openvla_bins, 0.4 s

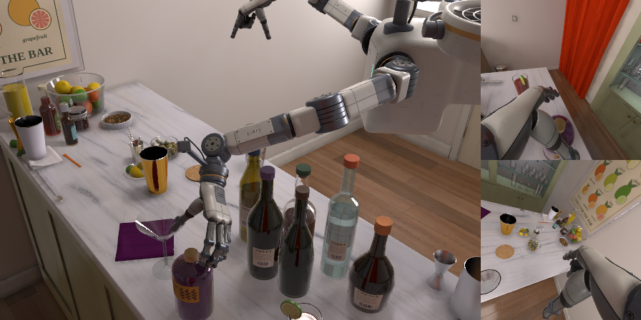R 33 -412 1508, 0 85 53, -100 -5 8, 72, tips 15 -12 123, 15 106 124, 6 44 75, -10 40 66, -22 39 59. L -109 178 966, -54 84 7, -58 -43 69, 96, tips 15 17 120, 21 -111 121, 4 -112 122, -12 -112 119, -28 -109 99. Camera 870, 0 -85 -53

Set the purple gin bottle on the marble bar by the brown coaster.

128 128 128 128 128 128 190 128 128 128 128 128 128 128 128 128 128 128 128 128 128 128 130 164 148 128 126 127 255 128 119 131 128 133 130 128 130 128 128 129 129 128 129 129
